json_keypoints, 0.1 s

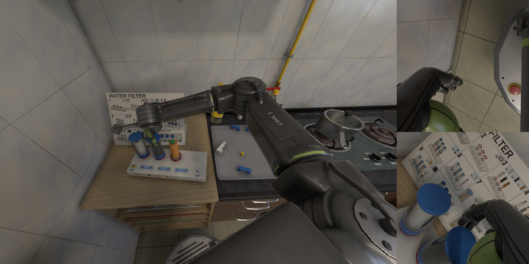R 548 -20 998, 1 -2 -100, 100 0 1, 61, tips 15 8 124, 24 84 126, 7 84 125, -10 41 62, -22 39 56. L 28 257 487, -76 -24 -61, -39 -59 71, 96, tips 15 12 123, 21 -106 124, 4 -106 125, -13 -107 122, -28 -104 102. Base. Head -25 45. Camera 96 -33 1442, 64 -30 -71, -42 -91 0
{"right": {"points": [547.4, -18.1, 1118.0, 507.9, -20.3, 997.7, 588.9, -20.5, 998.3], "thumb": [14.9, 8.2, 124.4], "index": [23.9, 84.1, 125.6], "middle": [6.7, 84.3, 125.5], "ring": [-9.7, 40.9, 61.7], "little": [-21.7, 39.5, 55.8]}, "left": {"points": [118.7, 285.5, 559.8, 5.3, 223.0, 528.3, 50.0, 290.9, 445.7], "thumb": [15.0, 12.1, 123.1], "index": [21.1, -105.7, 124.2], "middle": [4.0, -106.2, 125.3], "ring": [-12.5, -106.9, 121.5], "little": [-28.1, -104.4, 102.2]}, "base": [0.0, 0.0, 0.000], "head": [-0.436, 0.785]}

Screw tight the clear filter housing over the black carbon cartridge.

{"right": {"points": [546.1, -19.2, 1115.9, 510.4, -36.8, 995.9, 583.2, -4.6, 995.9], "thumb": [14.5, 9.9, 124.4], "index": [23.9, 84.3, 125.6], "middle": [6.8, 84.1, 125.5], "ring": [-9.8, 40.5, 63.1], "little": [-21.7, 39.5, 57.8]}, "left": {"points": [118.9, 285.7, 559.8, 5.5, 223.1, 528.3, 50.3, 291.2, 445.7]}, "base": [0.0, 0.1, 0.000], "head": [-0.434, 0.785]}
